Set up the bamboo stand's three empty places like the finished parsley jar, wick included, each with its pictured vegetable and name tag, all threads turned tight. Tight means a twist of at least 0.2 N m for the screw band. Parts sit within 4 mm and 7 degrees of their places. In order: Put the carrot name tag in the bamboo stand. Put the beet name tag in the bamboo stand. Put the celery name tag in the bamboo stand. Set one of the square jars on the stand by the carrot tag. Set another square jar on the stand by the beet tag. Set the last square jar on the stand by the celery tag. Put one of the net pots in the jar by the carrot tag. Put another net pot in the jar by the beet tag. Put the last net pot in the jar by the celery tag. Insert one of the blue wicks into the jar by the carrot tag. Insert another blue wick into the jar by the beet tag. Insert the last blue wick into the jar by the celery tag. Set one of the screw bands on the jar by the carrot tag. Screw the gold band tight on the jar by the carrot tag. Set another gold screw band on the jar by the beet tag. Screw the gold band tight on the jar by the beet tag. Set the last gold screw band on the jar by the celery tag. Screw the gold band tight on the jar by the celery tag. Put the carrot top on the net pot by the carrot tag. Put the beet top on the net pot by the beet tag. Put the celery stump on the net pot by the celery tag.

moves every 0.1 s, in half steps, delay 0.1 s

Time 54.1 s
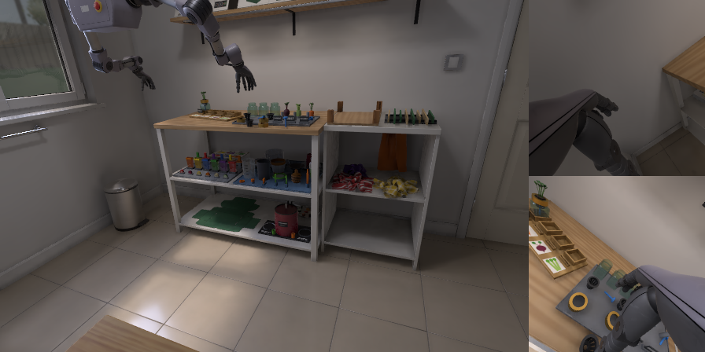C522 R471538676500600500538500592096t515488623i526605624m505606625r484606622l460602603e440449586 L276538821500600500462500408096t515512623i526395624m505394625r484394622l460398603e256491719

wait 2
Lr501511501l500502501
Lr504542494l505524507
Lr505562467l511553495
Lr503548448l512559467
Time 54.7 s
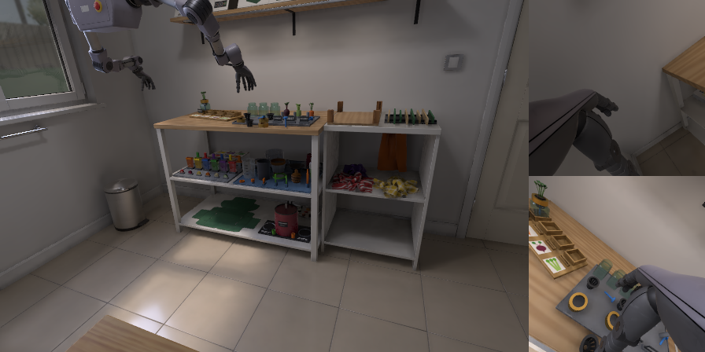C522 R471538676500600500538500592096t515488623i526605624m505606625r484606622l460602603e440449586 L276538821500600500462500408096t515512623i526395624m505394625r487426619l464415609e256491719

Lr501520459l507536454
Lr500503478l501509467
Lr500500492l499498486
Ll500499494
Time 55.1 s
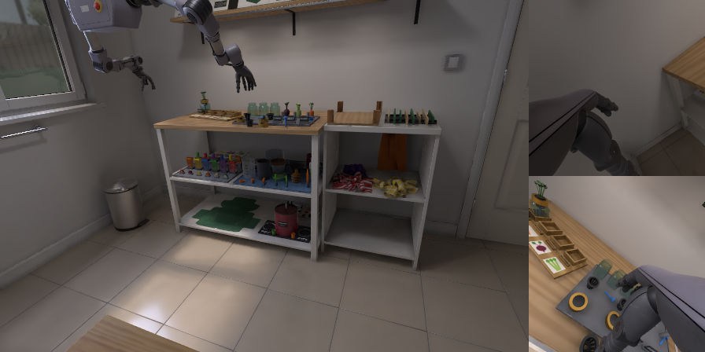C522 R471538676500600500538500592096t515488623i526605624m505606625r484606622l460602603e440449586 L276538821500600500462500408096t515512623i526395624m505394625r489460568l473463563e256491719

R500494500e500494500 L500494500
R500480500e500482500 L500480500e500480500
R500464500e500464500 L500464500e500464500
R500452500e508444503 L500452500e500456500
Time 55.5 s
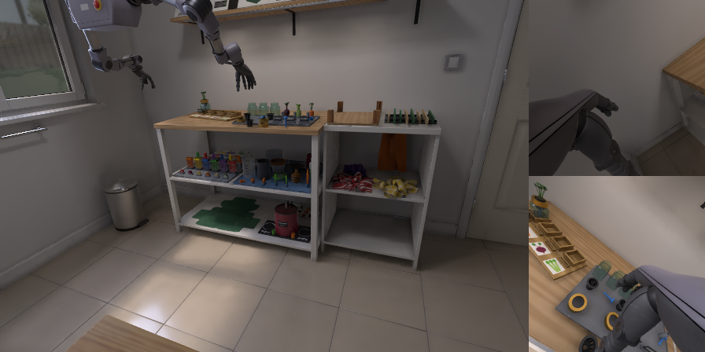C522 R471534676500600500538500592096t515488623i526605624m505606625r484606622l460602603e440445586 L276534821500600500462500408096t515512623i526395624m505394625r489460567l473463560e256488719

R500446500e517426507 L500446500e498454501
R500450500e512436505 L500452500e498458501
R499458498e500456500 L500460500e500458500
R499468498e482488491 L500468500e502456499
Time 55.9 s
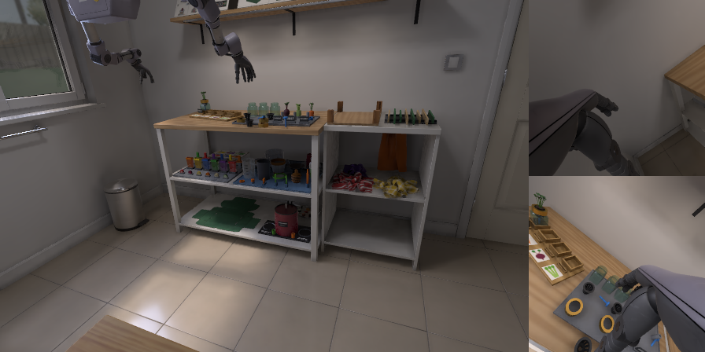C522 R471524676500600500538500593096t515488623i526605624m505606625r484606622l460602603e442434587 L276524821500600500462500408096t515512623i526395624m505394625r489460567l473463560e256481719

Re483504493
hold
hold
L500498500
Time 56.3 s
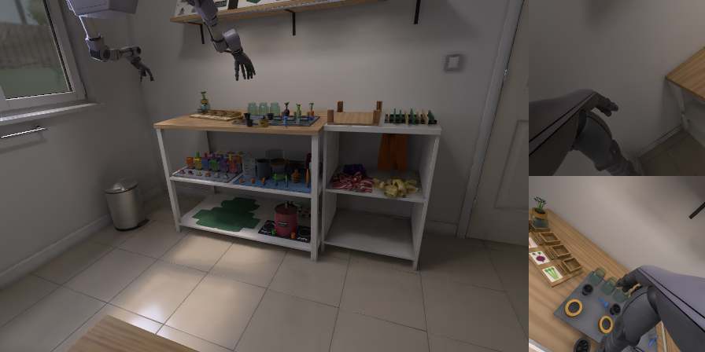C522 R471521676500600500538500592096t515488623i526605624m505606625r484606622l460602603e440433586 L276522821500600500462500408096t515512623i526395624m505394625r489460567l473463560e257475719

hold
hold
B500498500
B500493500
B499487500
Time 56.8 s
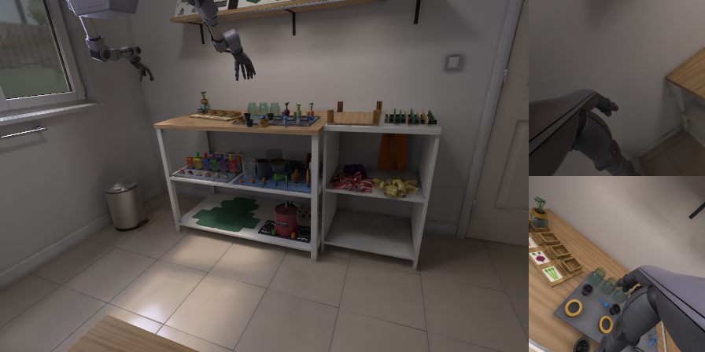C522 R471522676500600500538500593096t515488623i526605624m505606625r484606622l460602603e440433586 L276521821500600500462500408096t515512623i526395624m505394625r489460567l473463560e257475719

B498482500
B498477500
B498472500
B498467500
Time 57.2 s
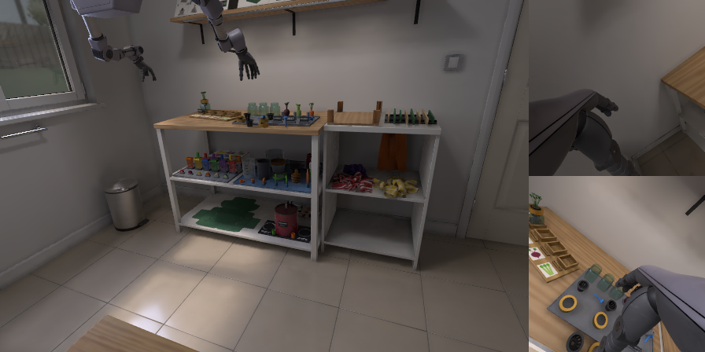C522 R478522672500600500538500593096t515488623i526605624m505606625r484606622l460602603e446433583 L283521817500600500462500408096t515512623i526395624m505394625r489460567l473463560e263475716

B497463500
B497458500
B497453500
B497449500
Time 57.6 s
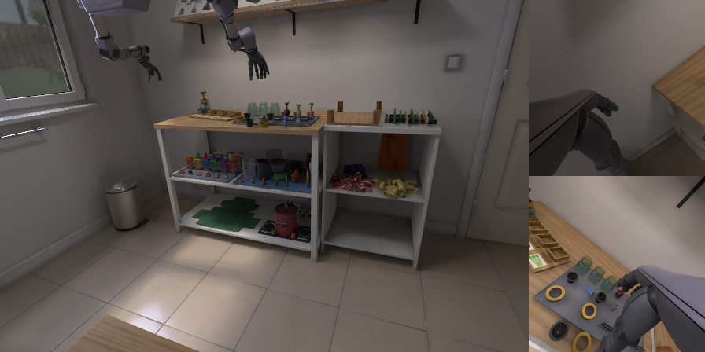C522 R495522664500600500538500592096t515488623i526605624m505606625r484606622l460602603e464433574 L300521809500600500462500408096t515512623i526395624m505394625r489460567l473463560e281475707

B496446500
B496442500
B495438500
B495435500
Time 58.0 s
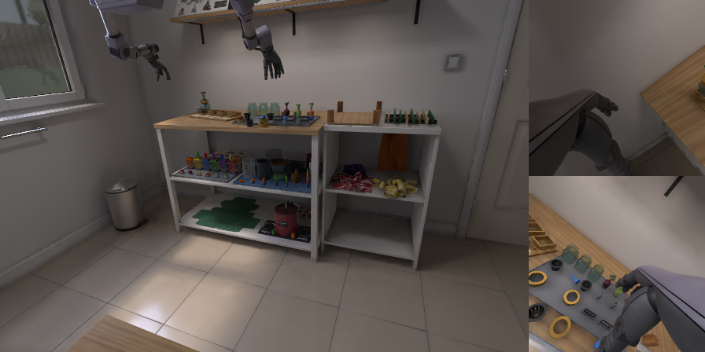C522 R513522655500600500538500592096t515488623i526605624m505606625r484606622l460602603e480433566 L319521800500600500462500408096t515512623i526395624m505394625r489460567l473463560e296475699

B495433500
B495429500
B495428500
B495425500
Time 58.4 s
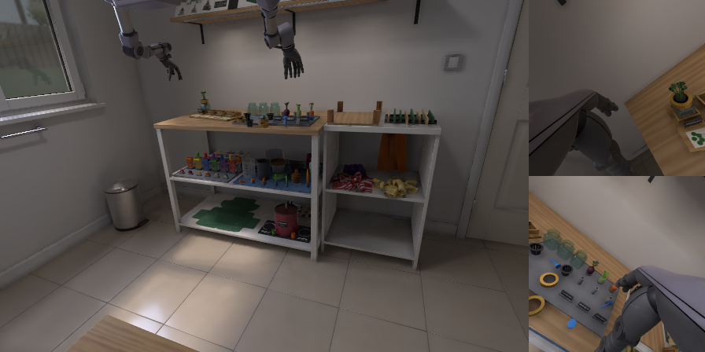C522 R539521642500600500538500592096t515488623i526605624m505606625r484606622l460602603e504433554 L344521787500600500462500408096t515512623i526395624m505394625r489460567l473463560e321475687

B495424500
B494423500
B494421500
B494422500
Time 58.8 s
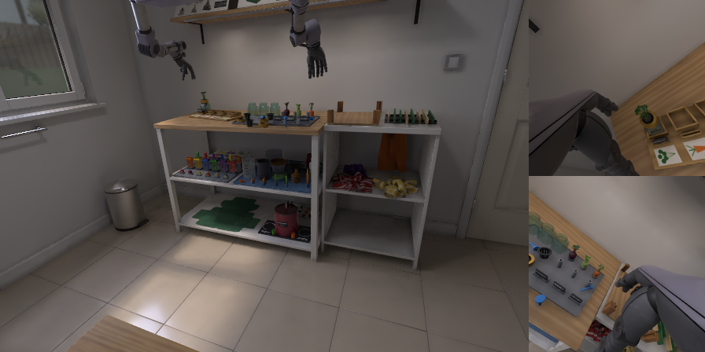C522 R571521626500600500538500593096t515488623i526605624m505606625r484606622l460602603e540433536 L376522771500600500462500408096t515512623i526395624m505394625r489460567l473463560e356475669

B495421500
B495424500
B494423500
B494424500
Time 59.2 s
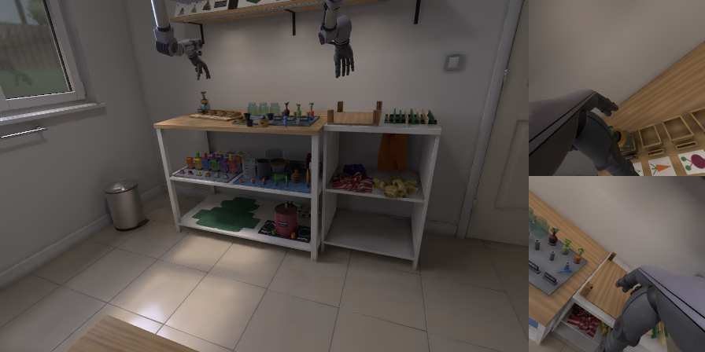C522 R596521614500600500538500593096t515488623i526605624m505606625r484606622l460602603e562433525 L402521759500600500462500408096t515512623i526395624m505394625r489460567l473463560e379475658

B494423500
B495426500
B495429500
B495432500
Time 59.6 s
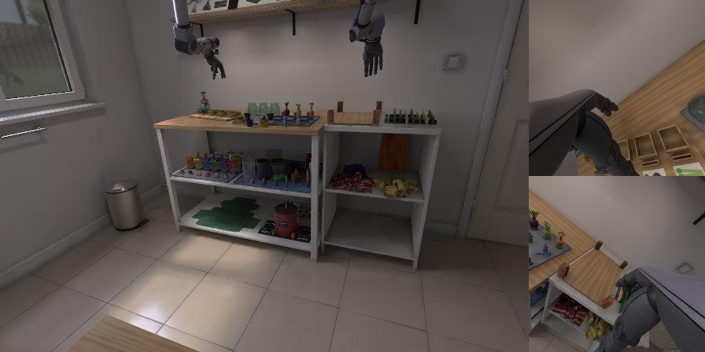C522 R625521599500600500538500592096t515488623i526605624m505606625r484606622l460602603e590433511 L430522744500600500462500408096t515512623i526395624m505394625r489460567l473463560e407475644

B495433500
B496436500
B496440500
B496443500
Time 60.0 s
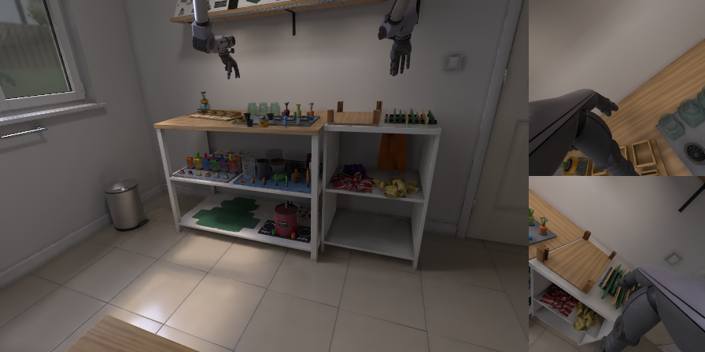C522 R652521586500600500538500593096t515488623i526605624m505606625r484606622l460602603e621433496 L457521731500600500462500408096t515512623i526395624m505394625r489460567l473463560e438475629

B496448500
B496452500
B497456500
B497459500
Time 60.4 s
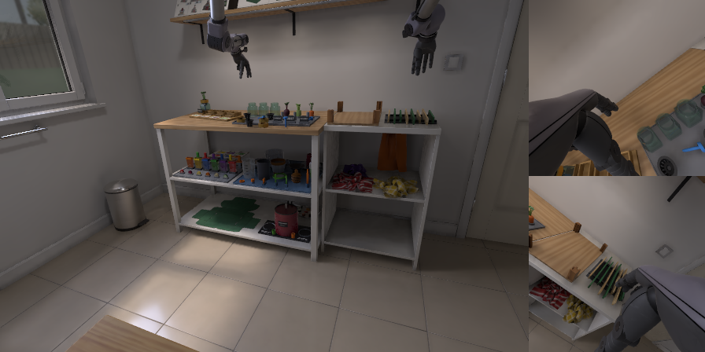C522 R668521577500600500538500593096t515488623i526605624m505606625r484606622l460602603e635433488 L474521722500600500462500408096t515512623i526395624m505394625r489460567l473463560e452475621

B498463500
B498468500
B498474500
B498479500
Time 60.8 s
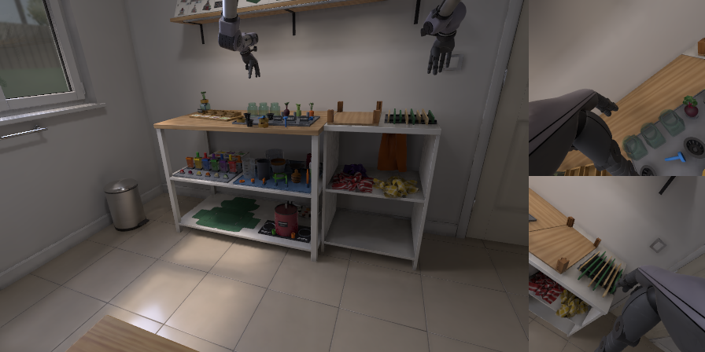C522 R682521571500600500538500592096t515488623i526605624m505606625r484606622l460602603e649433481 L487521716500600500462500408096t515512623i526395624m505394625r489460567l473463560e466475614

B499484500
B499489500
hold
hold
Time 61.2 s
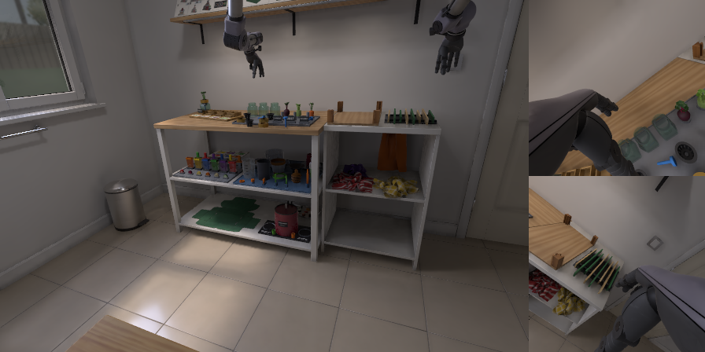C522 R687521568500600500538500593096t515488623i526605624m505606625r484606622l460602603e656433478 L492521713500600500462500408096t515512623i526395624m505394625r489460567l473463560e472475611

hold
hold
hold
hold
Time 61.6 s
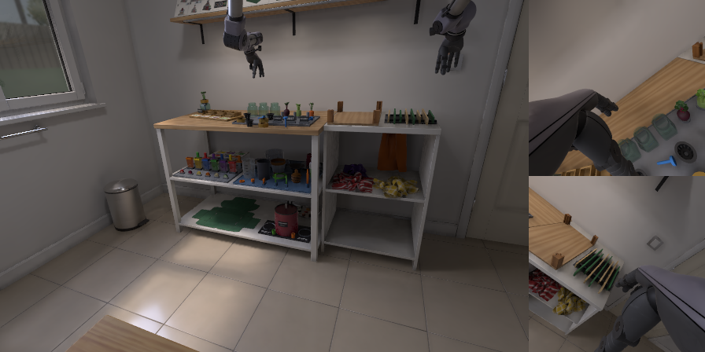C522 R687521568500600500538500593096t515488623i526605624m505606625r484606622l460602603e656433478 L492521713500600500462500408096t515512623i526395624m505394625r489460567l473463560e473475611

L506512490t500498501i500502501m500502500
L515526477500502500500t500495501i499505501m500506500
L527548460502504499500t500492501i499508501m500509500
L534562447502506499500t500490501i499509500m500510500
L541574435502506499500t500490500i499509500m500510500
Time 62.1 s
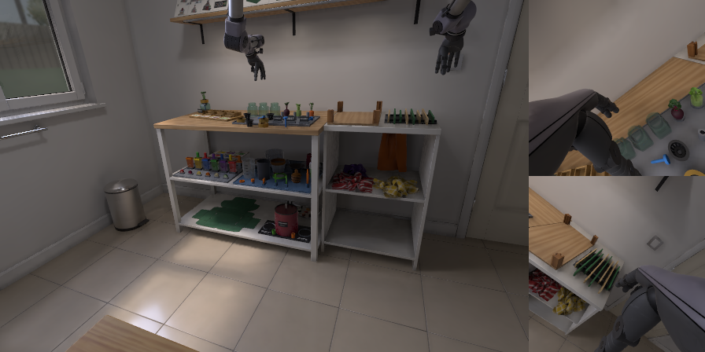C522 R687521568500600500538500592096t515488623i526605624m505606625r484606622l460602603e656433478 L495526709500600501461501408091t515507624i525401626m505400625r489460567l473463560e474478607

L546582427504506498500t500490500i499510500m500510500
L548586426504506498500t500490500i499510500m500510500
L546586427504508498500t500489500i499510500m500511500
L546584427502508499500t500489500i499510500m500511500
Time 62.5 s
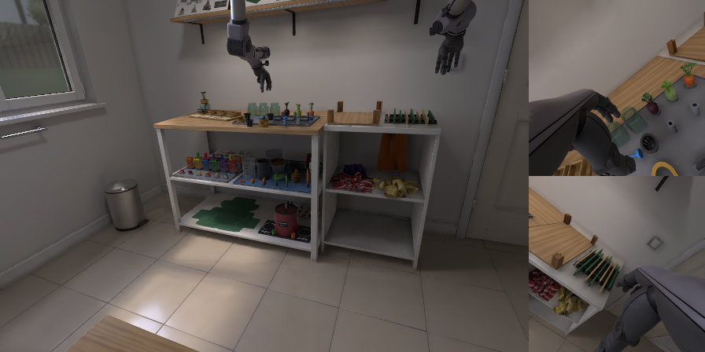C522 R687521568500600500538500592096t515488623i526605624m505606625r484606622l460602603e656433478 L505545693501600503456503410062t515492625i524415626m505415625r489460567l473463560e480485590

L544582428502506499500t500490500i499511500m500511500
L543578434501506497500t500490500i499511500m500511500
L539570440504506498500t500490500m500511500
L529552456t500491500i499506500m500505500
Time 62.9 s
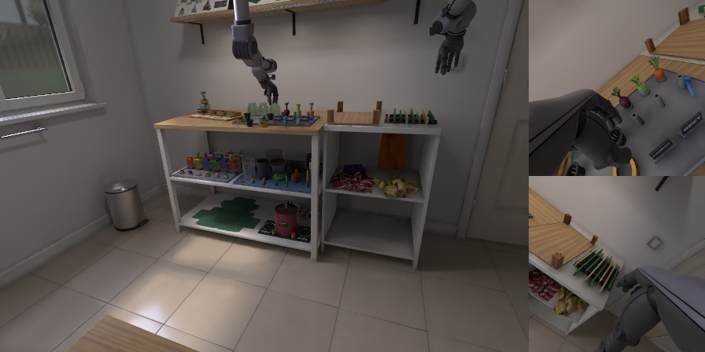C522 R687521568500600500538500592096t515488623i526605624m505606625r484606622l460602603e656433478 L514560680502600504452504412038t515481625i523427626m505427625r489460567l473463560e485487583

L520534469502502499500t500497500i500505500m500504500
L511516486i500502500m500501500
L504506494t500495499i500504499m500504499r500500499l500500499
Lt500498500i500501500m500501500l500499500
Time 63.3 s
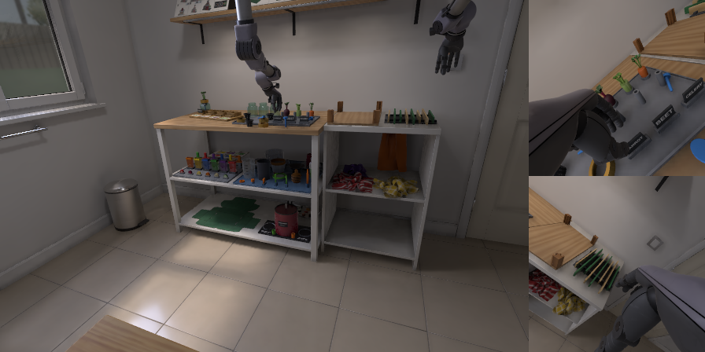C522 R687521568500600500538500592096t515488623i526605624m505606625r484606622l460602603e656433478 L518568673503600505450506413025t515474625i522434626m505434625r489460567l473463560e489488578

hold
Li500499500
Lm500499500
Ll500501500
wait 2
L502518499
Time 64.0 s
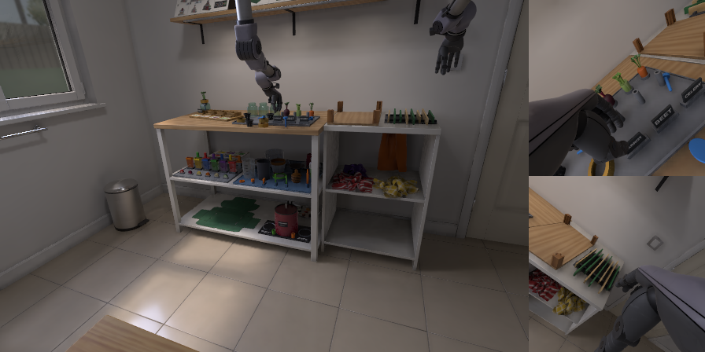C522 R687521568500600500538500592096t515488623i526605624m505606625r484606622l460602603e656433478 L518568673503600505450506413022t515472625i522435625m505435625r489460566l473463560e489488578

L503536496498498501500t500497500i500501500m500502500
L504544496t500494500i500505500m500505500
L501538497m500505500
L500524500t500495500i500505500m500505500
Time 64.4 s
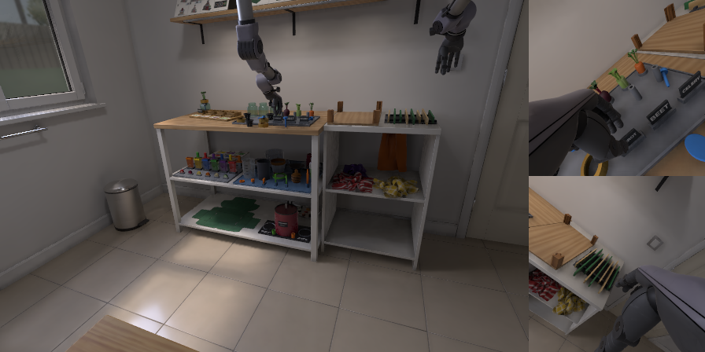C522 R687521568500600500538500593096t515488623i526605624m505606625r484606622l460602603e656433478 L519574672502600504451505413018t515469625i522436625m505437625r489460566l473463560e491488581

Lt500495500i500505500m500505500
Lt500495500i500505500m500505500
Lt500495500i499505500m500505500
Lt500495500i499505500m500505500
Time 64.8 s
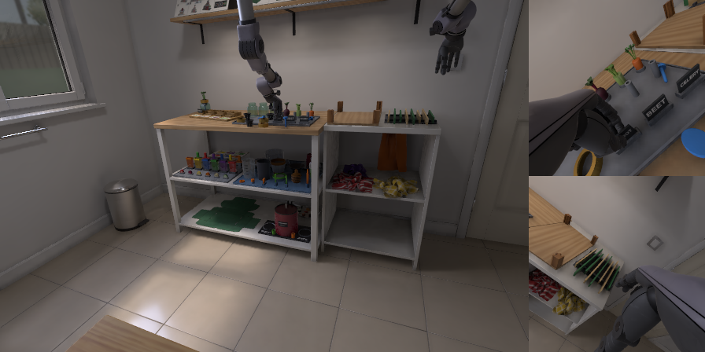C522 R687521568500600500538500592096t515488623i526605624m505606625r484606622l460602603e656433478 L519577672502600505451505413003t515462625i521443626m505444625r489460566l473463560e491487583

Lt500498500i500502500m500501500
Lt501493497i500503498m500502498l500500499
Lt501487495i500505497m500504497r500500497l500500497
L500498500t501485494i499507497m500506497
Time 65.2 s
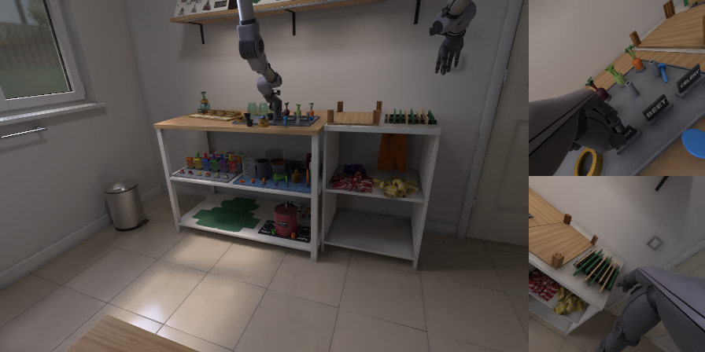C522 R687521568500600500538500592096t515488623i526605624m505606625r484606622l460602603e656433478 L519577672502600505451505413001t515461625i521445626m505446625r489460566l473463559e491487583

L501484502m500506497r500500497l500500497
L500468500i499508497r500500497
L500448500l500500498
L499438498r500500497l500500498
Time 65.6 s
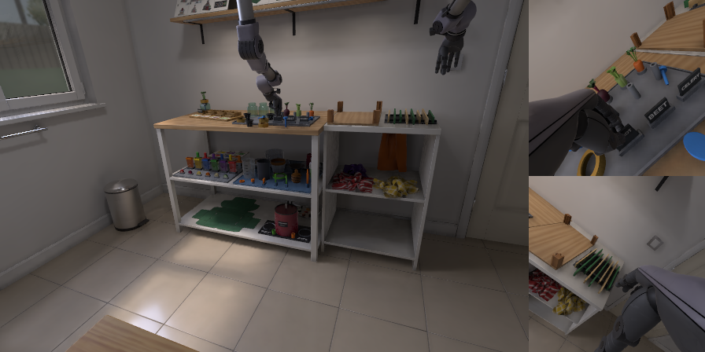C522 R687521568500600500538500592096t515488623i526605624m505606625r484606622l460602603e656433478 L519572672502600505451505413000t515459624i521445625m505446625r489460561l473463556e490488579

L500440500
L500454500t502487495r500499497l500499498
L500468500
L498478501
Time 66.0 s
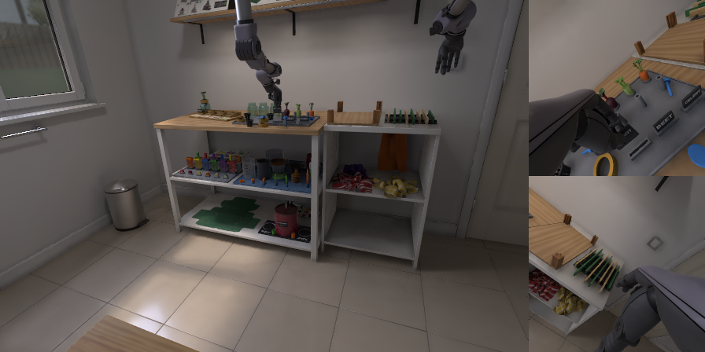C522 R687521568500600500538500593096t515488623i526605624m505606625r484606622l460602603e656433478 L519561672502600505451505413000t515460624i521445625m505446625r488459558l473462553e488489575

L500488500r500499499l500499499
L500496500
hold
Lr500499499l500499499
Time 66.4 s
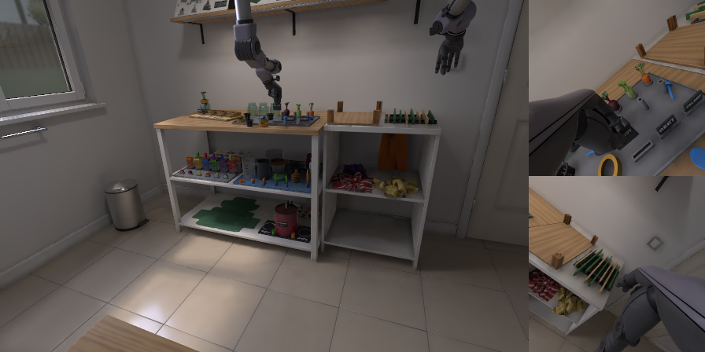C522 R687521568500600500538500593096t515488623i526605624m505606625r484606622l460602603e656433478 L519559672502600505451505413000t515460624i521445625m505446625r488458557l473461552e488489574

hold
B501504500
B504512500
B507521500
B509529500
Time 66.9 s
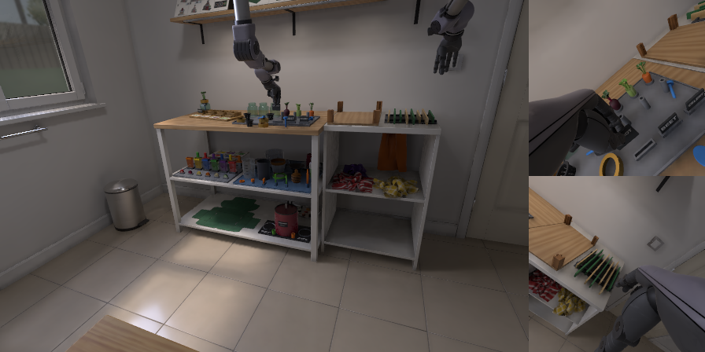C522 R685521570500600500538500592096t515488623i526605624m505606625r484606622l460602603e654433479 L516559674502600505451505413000t515460624i521445625m505446625r488457556l472460551e486489576

B511536500
B513543500
B516551500
B518557500
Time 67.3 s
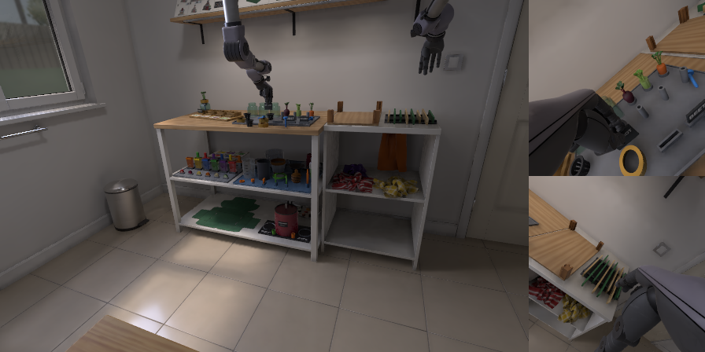C522 R672521580500600500538500593096t515488623i526605624m505606625r484606622l460602603e643433489 L504559685502600505451505413000t515460624i521445625m505446625r488457556l472460551e475489585

B519560500
B521565500
B522567500
B522570500
